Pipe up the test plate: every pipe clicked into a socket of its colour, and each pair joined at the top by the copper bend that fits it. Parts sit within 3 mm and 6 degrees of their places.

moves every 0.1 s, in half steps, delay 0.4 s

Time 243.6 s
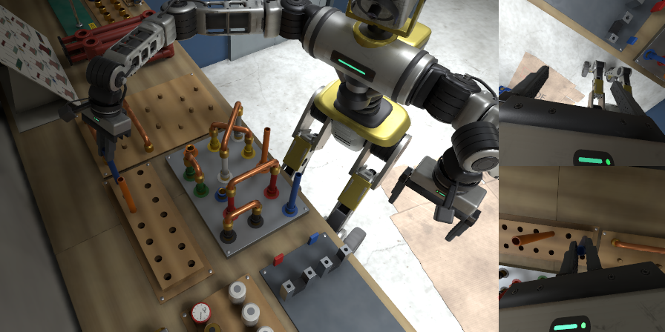C554 R425689389481595475421500561014e464646468 L594667340500600500425500566110e661639342

R553422496e504460503
R574430491
R588442492
R597454491
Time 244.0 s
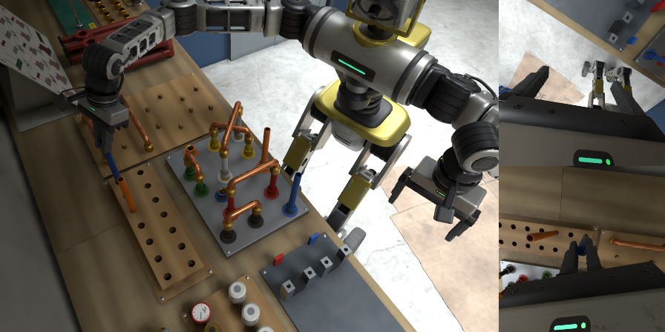C554 R427676389481595475421500561014e465641467 L594667340500600500425500566110e661639342

R601462490
R603468490
R605476490
R605484490
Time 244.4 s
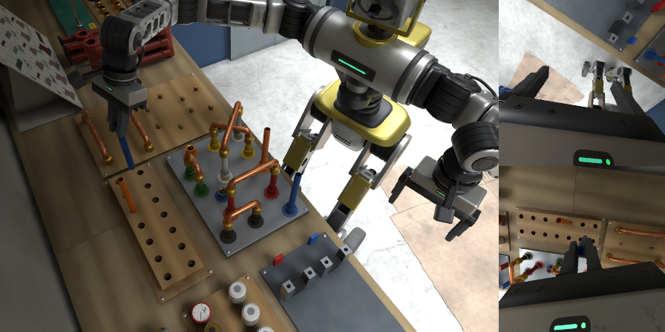C554 R441663387481595475421500561014e466635467 L594667340500600500425500566110e661639342

R605490488
R605498488
R601516492
R590534492
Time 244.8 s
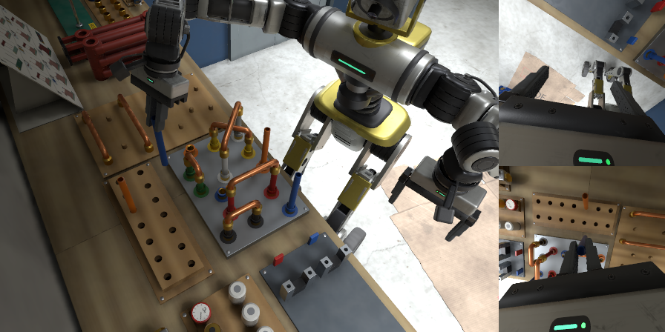C554 R466656385481595475421500561014e467631464 L594667340500600500425500566110e661639342

R562554494e503510482
R531568497
R510570500
R502566500
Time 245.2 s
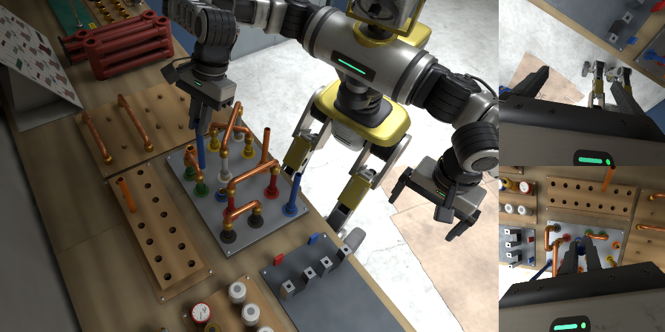C554 R485656383481595475421500561014e469629458 L594667340500600500425500566110e661639342

R500548500
R500530500
hold
hold
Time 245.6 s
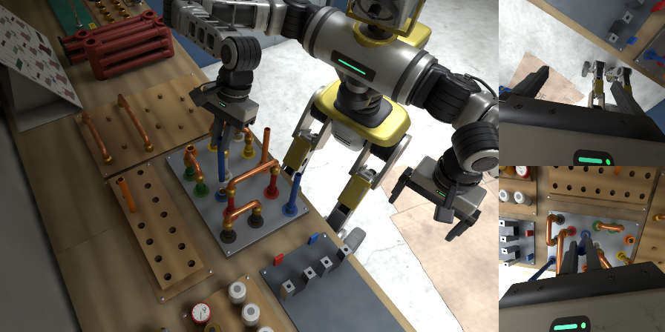C554 R494671382481595475421500561014e468635456 L594667340500600500425500566110e661639342

R500500500
hold
R500502500
R500508500
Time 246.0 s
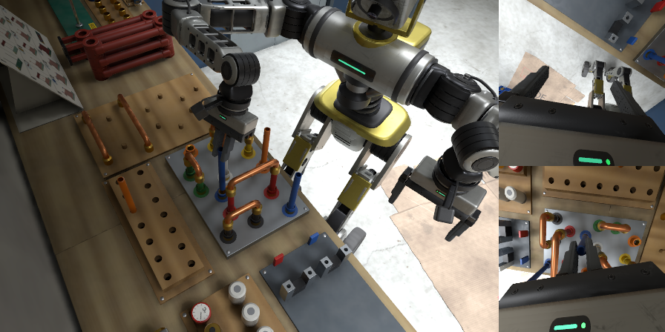C554 R494677382481595475421500561014e468637456 L594667340500600500425500566110e661639342

R498516500
R498524500
R500528500
R500528500
R500530500
R500532500
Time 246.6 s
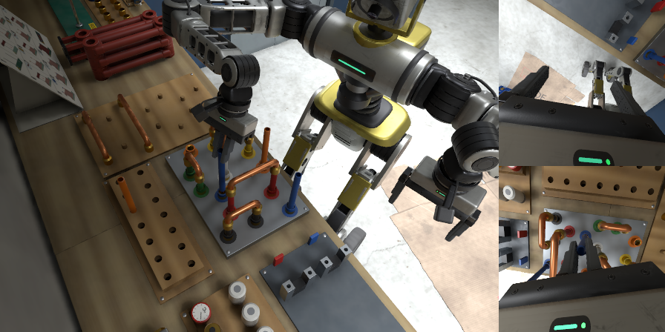C554 R494679382481595476421500561014e468638456 L594667340500600500425500566110e661639342

R500532500
R500536500
R498546500
R498546500
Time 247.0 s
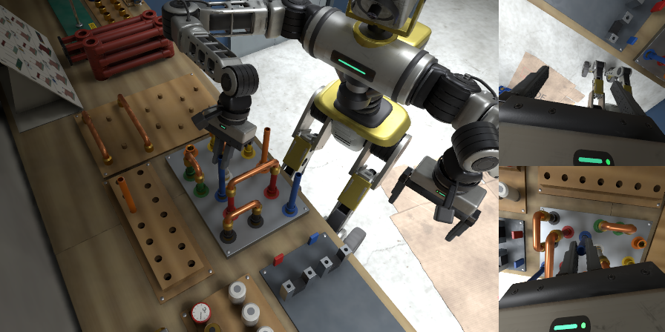C554 R494685382481595475421500561014e467641457 L594667340500600500425500566110e661639342

hold
R498530500
R498516500
R498504502
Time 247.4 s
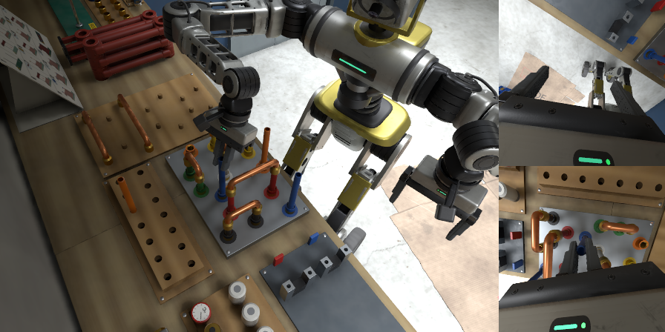C554 R494686382480595474421500561014e467642457 L594666340500600500425500566110e661639342

R500496502
hold
R500494500
hold
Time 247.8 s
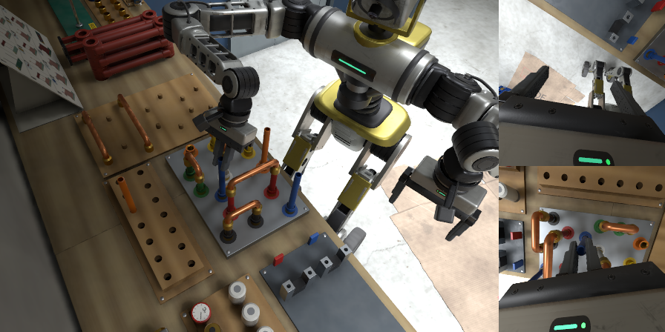C554 R494686382481595474421500561014e467642457 L594667340500600500425500566110e661639342

hold
R500498502502500498522
R500500502
hold
R502498500
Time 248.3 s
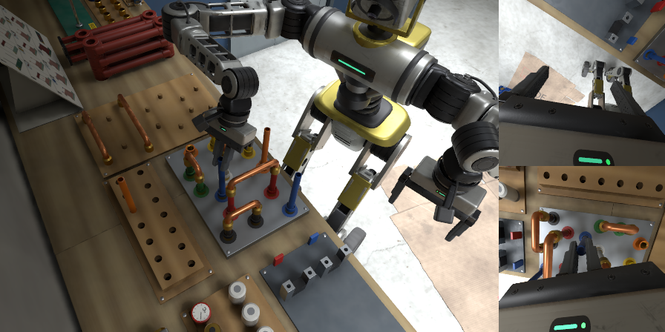C554 R494686382481595475421500561014e467641457 L594666340500600500425500566110e661639342

R502476500
R500452500
R500432500
R498422500e509456497
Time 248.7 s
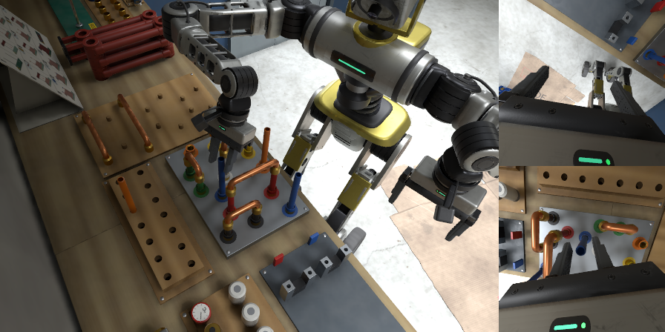C554 R494685382481595475421501561036e467641457 L594666340500600500425500566110e661639342

R483430495500500502500
R463450490498500502500
R434470481498500502500
R411480476495500503500
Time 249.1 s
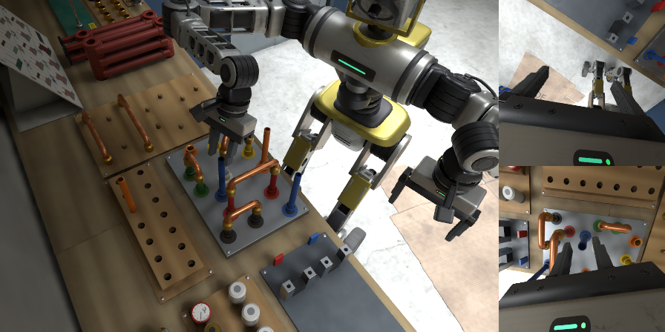C554 R494674382482595475421500561036e468635456 L594667340500600500425500566110e661639342

R399492474495500503500
R397504474495500503500
R397512474495500503500
R399518472495500505500
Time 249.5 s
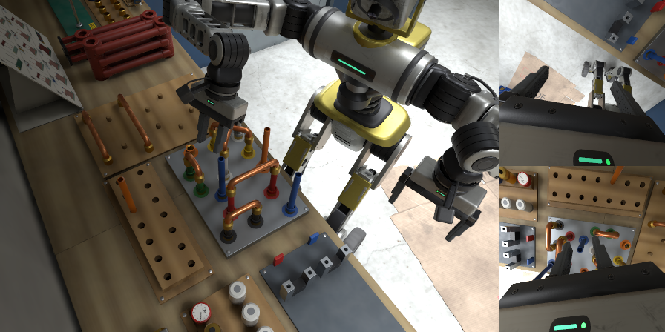C554 R486665380481595474421500561036e468632457 L594667340500600500425500566110e661639342

R401526472495500505500
R405532473495500505500
R417538477
R434542481495500503500
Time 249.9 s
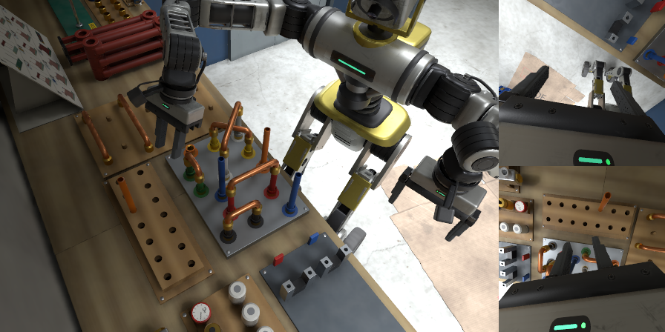C554 R462665374479593471421501561036e468635458 L594667340500600500425500566110e661639342

R459538488
R481530495
R494516497
hold
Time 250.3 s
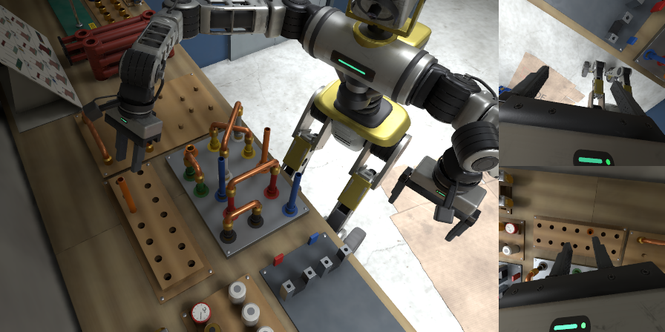C554 R443672369476592469421500561036e468639455 L594667340500600500425500566110e661639342

hold
hold
hold
R500518500
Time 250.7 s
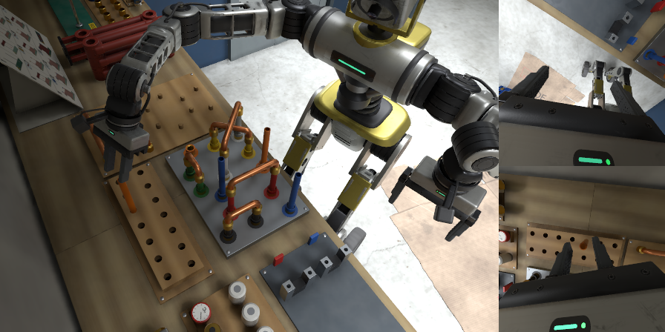C554 R439677367475591468420500561036e468641454 L594667340500600500425500566110e661639342

R500536500
R500544500
R502540500
R502534500
R500526500
R500514500
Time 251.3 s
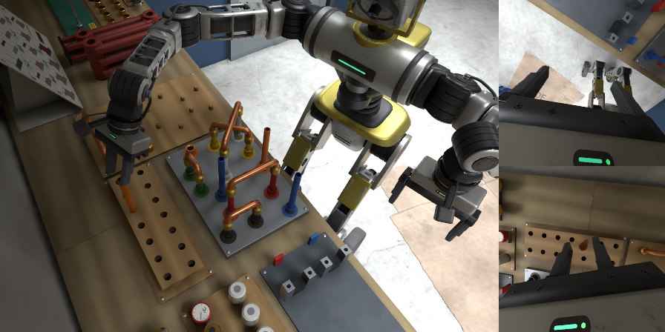C554 R439682367476591468421500561036e468644455 L594667340500600500425500566110e661639342

hold
hold
R500500500500500500464
hold
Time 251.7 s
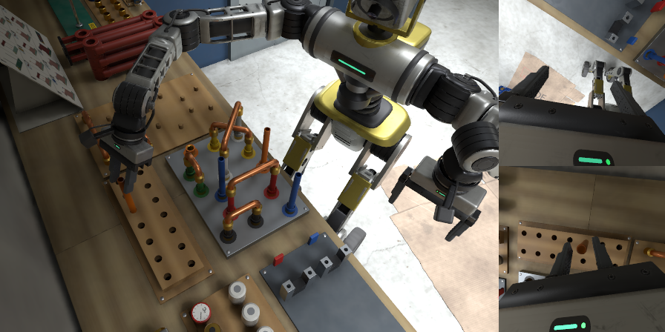C554 R439688367475591468420500561036e467646455 L594667340500600500425500566110e661639342

hold
hold
R500494500
R500472500
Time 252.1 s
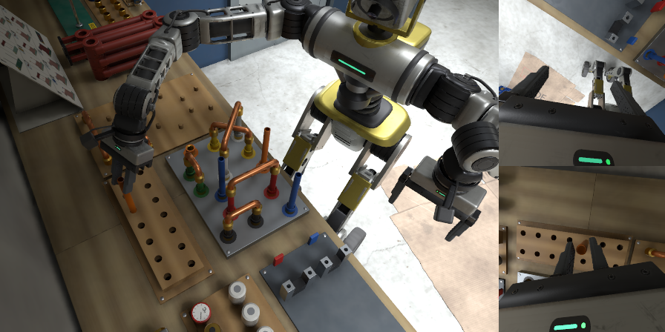C554 R439689367475591468420500561014e467646455 L594667340500600500425500566110e661639342

R500446502
R507436509
R515440523
R529450549
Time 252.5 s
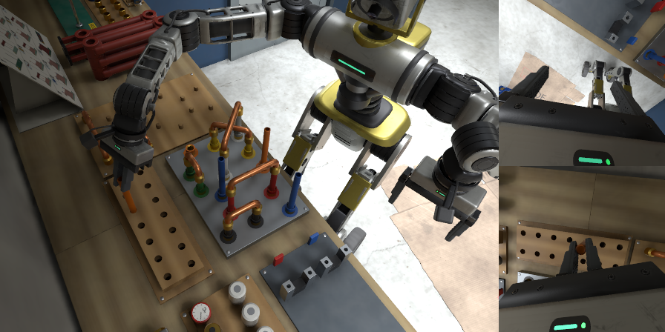C554 R439687368475591468420500561014e467645455 L594667340500600500425500566110e661639342

R545458572
R553470587e486486589
R556480592
R558490594
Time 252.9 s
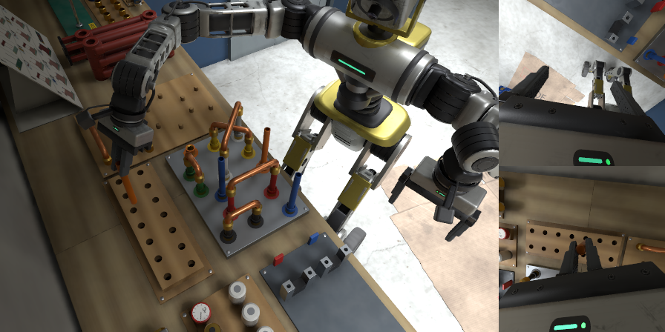C554 R442674373475591468420500561014e466640460 L594667340500600500425500566110e661639342

R560496595
R558504592
R557512590
R552524583
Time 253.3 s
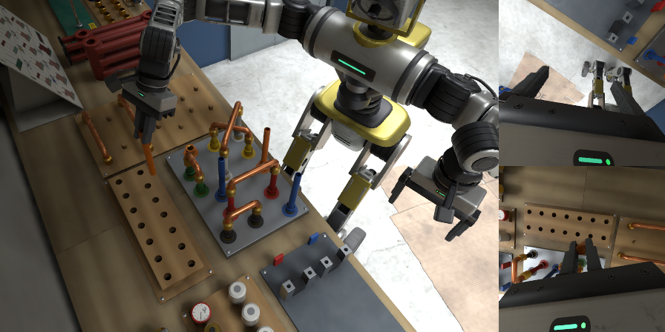C554 R454669392475591467421500561014e464639479 L594667340500600500425500566110e661639342

R544532570
R528532543
R513530520
R505518507
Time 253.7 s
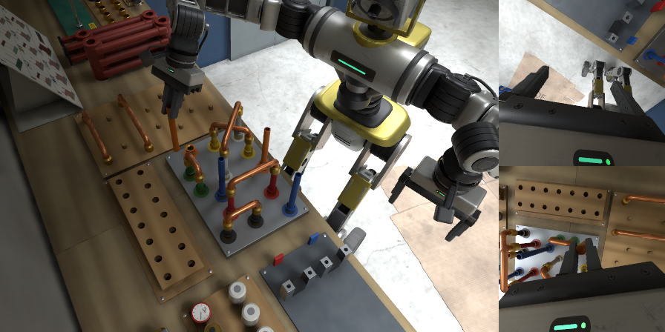C554 R466671411475591467421500561014e466641496 L594667340500600500425500566110e661639342

R502506502
hold
hold
R500510500
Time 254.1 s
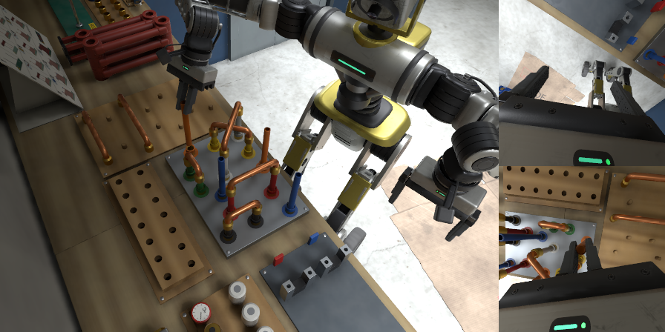C554 R470677417475591468420500561014e468643503 L594667340500600500425500566110e661639342

R500518500
R500524502
R500526500
R500530500
R500530500
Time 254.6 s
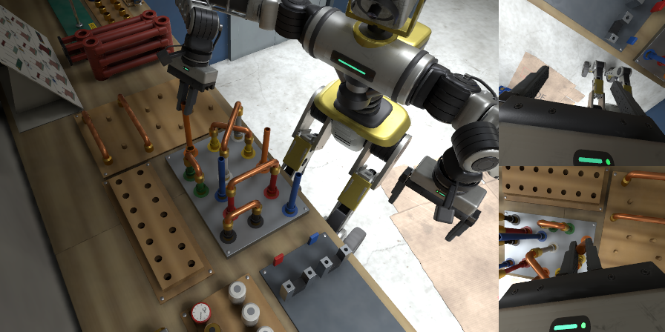C554 R470678417476591468420500561014e468644503 L594667340500600500425500566110e661639342

R500528500
R500528500
R500532500
R498538500
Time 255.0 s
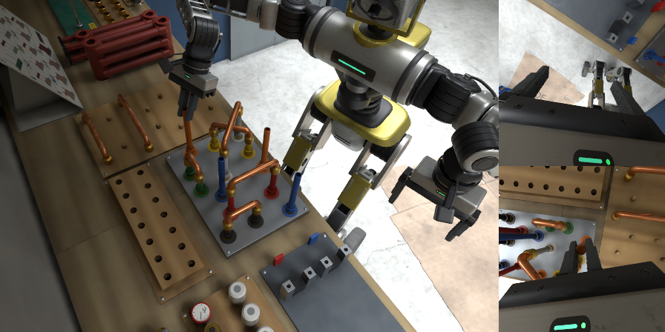C554 R470684417476591468420500561014e468646504 L594667340500600500425500566110e661639342

R500540500
R500538500
R498526500
R498512500
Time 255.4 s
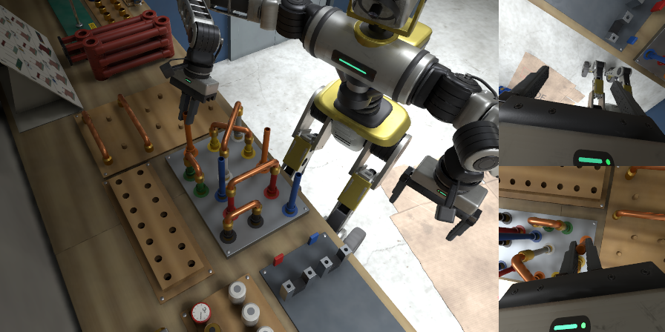C554 R470686417475591467421500561014e468646505 L594666340500600500425500566110e661639342

R500502500e500494498
R500494500e500488500
Re498494498
R500492500
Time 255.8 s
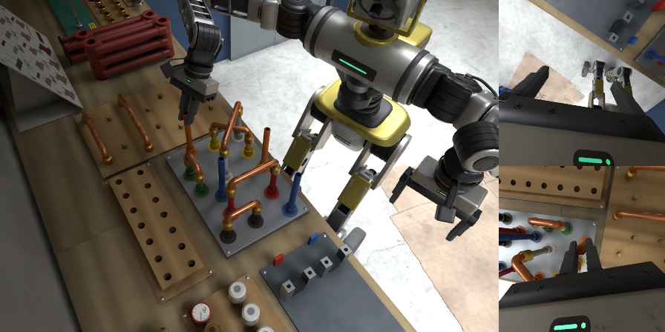C554 R470686417475591467421500561014e468647505 L594667340500600500425500566110e661639342

hold
hold
R500496502502500500522
R500500502
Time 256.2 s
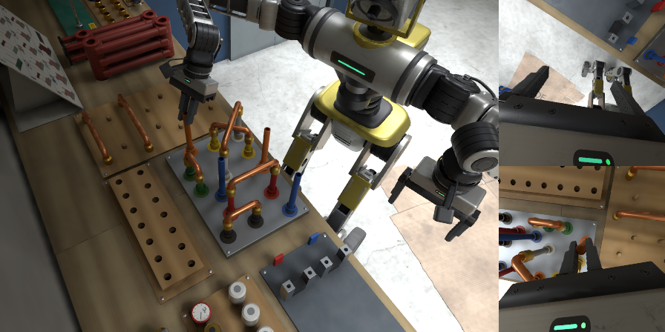C554 R470686417475591467420500561014e468646505 L594666340500600500425500566110e661639342

R502504502502500498500
R502500500
R502474500
R500448500
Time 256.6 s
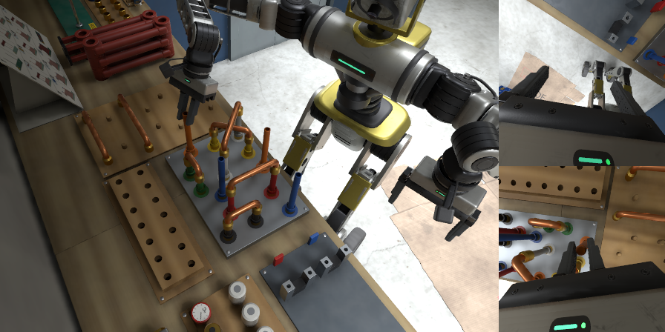C554 R469685417475591467421500561035e468646505 L594666340500600500425500566110e661639342

R500428500
R496422501502498498500
R475444504504488499500
R452474507508478499500
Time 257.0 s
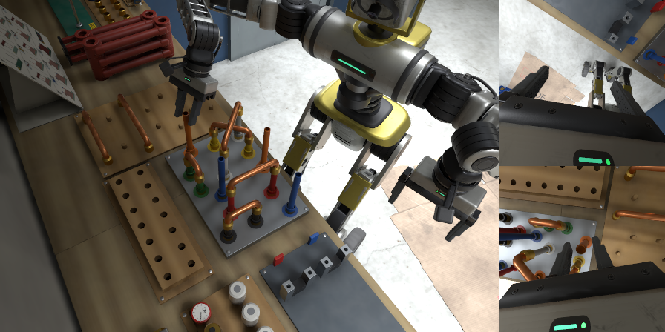C554 R470682417475591467421500561036e468644504 L594667340500600500425500566110e661639342

R434502510511470498500
R427516513512466498500
R423526514514464500500
R423530512514464502500
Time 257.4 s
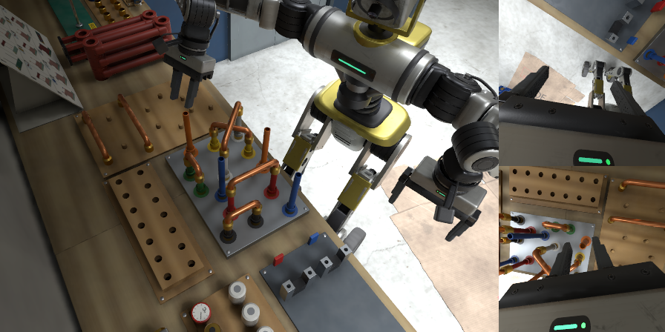C554 R466668417478592468417499556036e468642502 L594667340500600500425500566110e661639342

R425534512514462502500e498498489
R425534512514462504500e495500483
R425534512513464506500e493504479
R425540512513464506500
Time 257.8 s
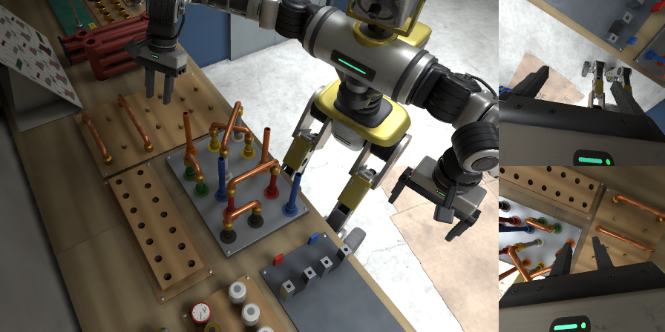C554 R450672420486595473406496533036e468644502 L594667340500600500425500566110e661639342

R425542512513464506500
R425542512511464508500
R427544513511462508500
R427546513511462510500
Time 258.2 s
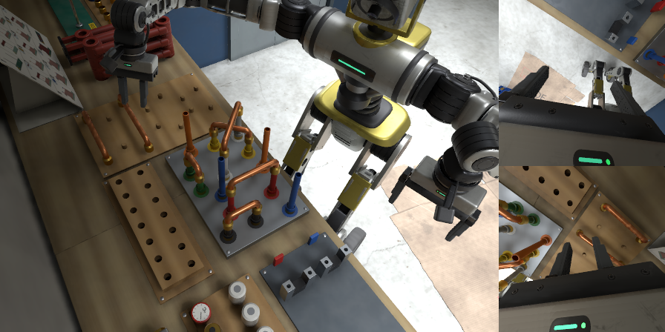C554 R434679423491597479401492506036e466644498 L594666340500600500425500566110e661639342

R429548511513464510500
R432550509511464510500
R438552508508466511500
R448550508506470511500
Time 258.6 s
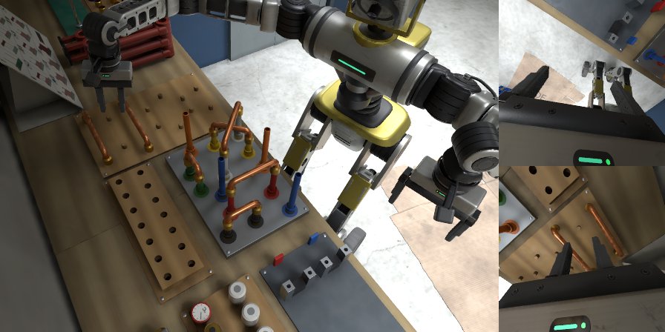C554 R419689426491599485403488478036e465646491 L594667340500600500425500566110e661639342

R465542505505480507500
R480532501503488505500
R492518499
hold
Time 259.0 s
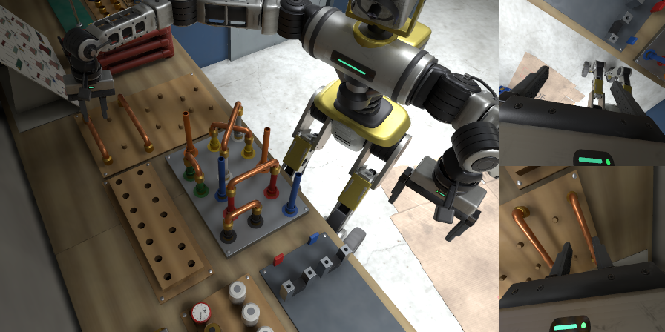C554 R405700428487599490413484454036e464649483 L594667340500600500425500566110e661639342

hold
hold
R500524500
R500546502
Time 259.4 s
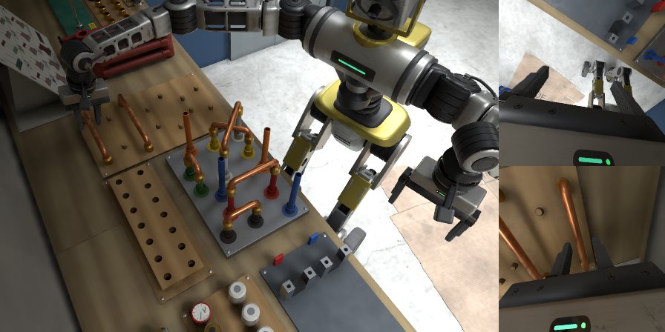C554 R401705428486599491417483447036e464651480 L594667340500600500425500566110e661639342

R500550502
R500536500
R500520498
hold
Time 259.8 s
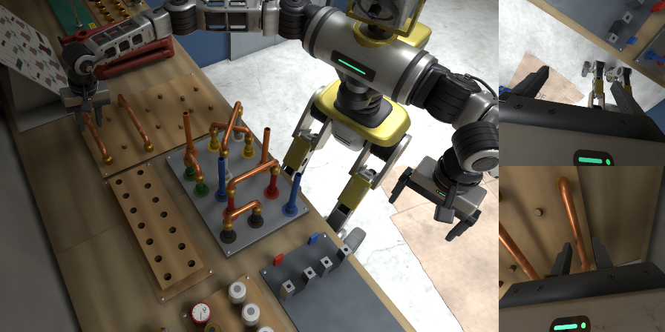C554 R401710429486599491417483447036e464653480 L594667340500600500425500566110e661639342

hold
R502500500500500500464
hold
hold
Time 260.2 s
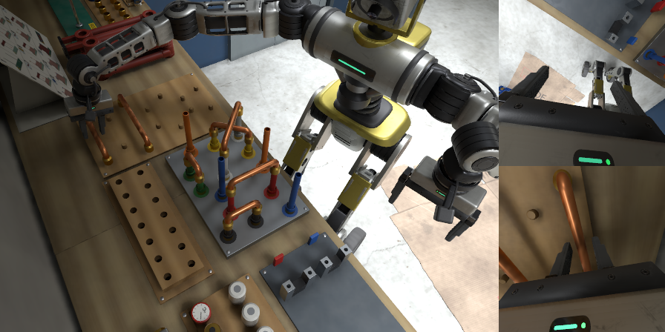C554 R401715429485598491417483447036e464655480 L594667340500600500425500566110e661639342

hold
R500496500
R500474500
R502446498
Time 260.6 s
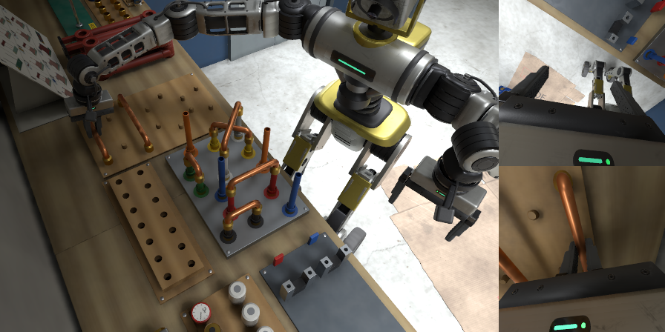C554 R401715428485598491417483447015e464655480 L594667340500600500425500566110e661639342

R515432492500496500500
R532432487500492500500
R554434476500488500500
R572436469500484500500
R583440464500482500500
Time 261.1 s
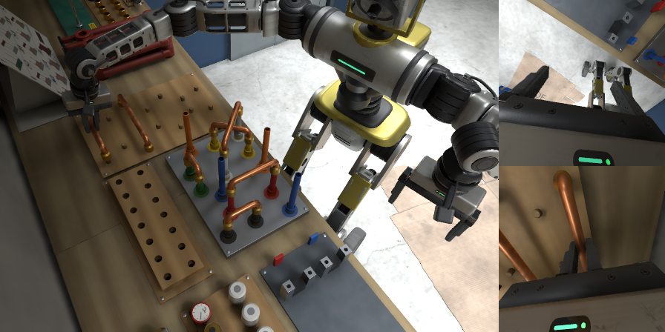C554 R402706428486599491418483446015e464651481 L594667340500600500425500566110e661639342

R585444463500482498500e504474515
R587448461500482498500e501478504
R589450461500482498500e500484498
R591454460500482500500e500484490
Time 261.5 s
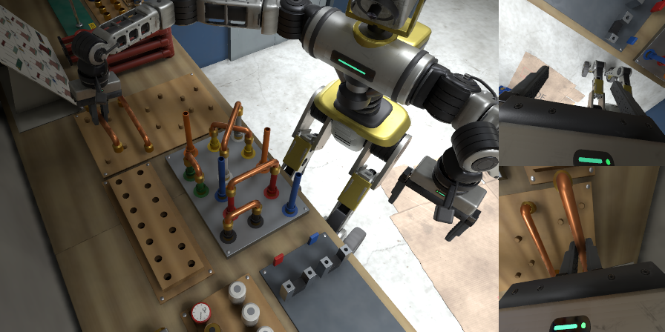C554 R416693422486598489424482437015e464647487 L594667340500600500425500566110e661639342

R591456460500482500500
R591456460500482498500
R591456460498482498500
R591460460500482500500
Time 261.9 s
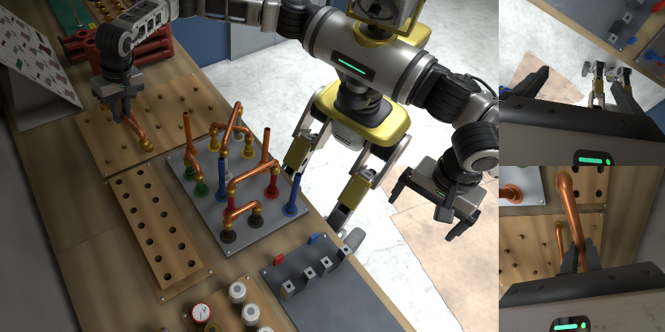C554 R435682414488598488433482428015e464643487 L594667340500600500425500566110e661639342

R593462460500482500500
R594462458500482498500
R594466458500482498500
R594468458500482500500
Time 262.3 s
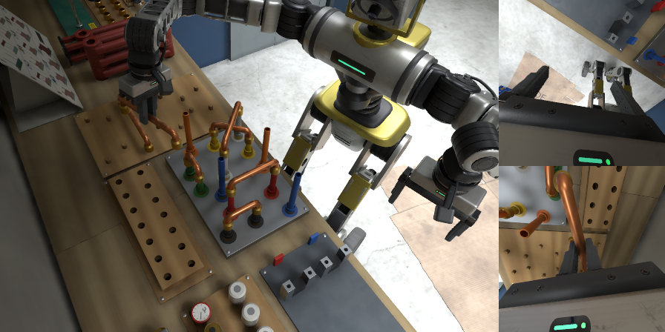C554 R455673405489598486443482420015e464639482 L594667340500600500425500566110e661639342

R596470458500482500500e513468445
R598474459500482500500e515470442
R598476459500484500500
R596482458498484498500
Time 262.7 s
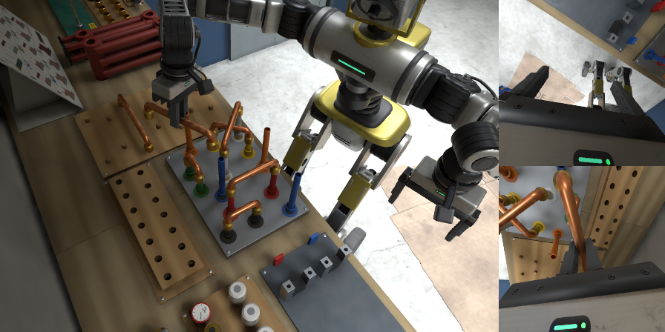C554 R475666396492598485454483413015e465635471 L594667340500600500425500566110e661639342

R596488456498482498500
R596500458500482500500
R591514462500484500500
R569530470500486500500
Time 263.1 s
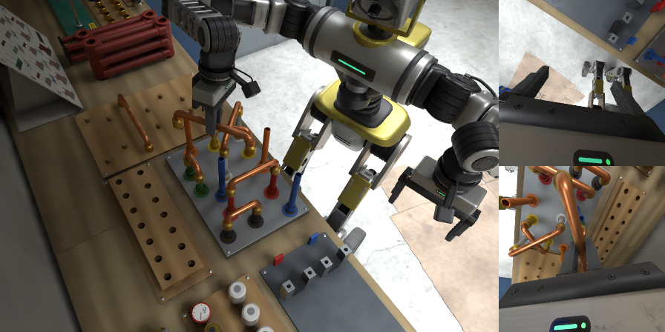C554 R495661387494598484465483408015e469629457 L594667340500600500425500566110e661639342

R544538481500490500500
R520534491
R507522497498498498500
R500510500
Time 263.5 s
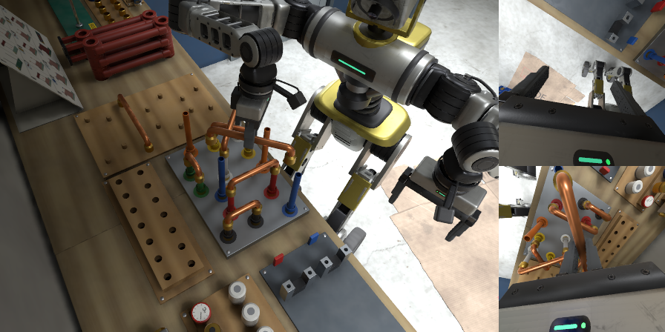C554 R514664379495599484477483404015e475628444 L594667340500600500425500566110e661639342

R500502500500500500500
R500500500
hold
hold
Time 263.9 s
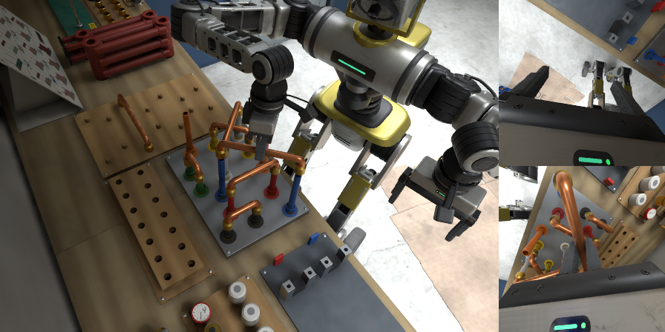C554 R517669377497598483479482404015e475631442 L594667340500600500425500566110e661639342

R500508500
R500516500
R498518500
R498518500
R500518500
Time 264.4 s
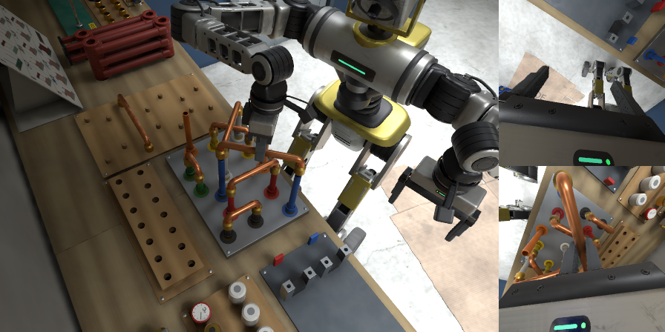C554 R517669377496598483479483404015e475631442 L594667340500600500425500566110e661639342

R500520500
R500518500
R500516500
hold
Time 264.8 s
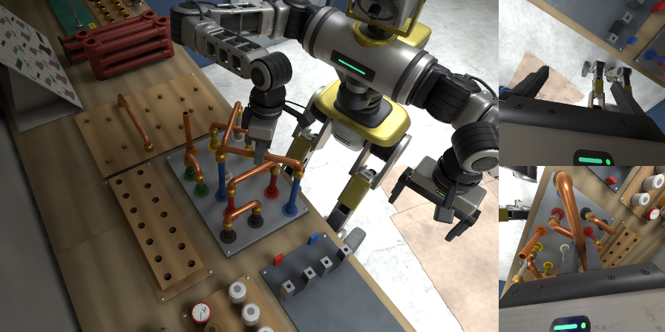C554 R516673377496598483479483404015e475633442 L594667340500600500425500566110e661639342

hold
hold
R500504500500500500521
R500500500
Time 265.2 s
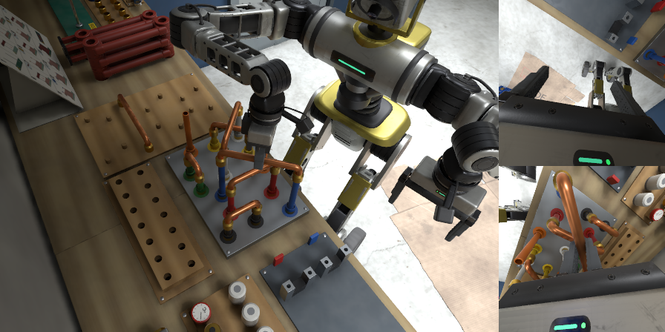C554 R516676377496598483479482404015e474635442 L594666340500600500425500566110e661639342

R500496500
R500490500
R500472500
R498452502
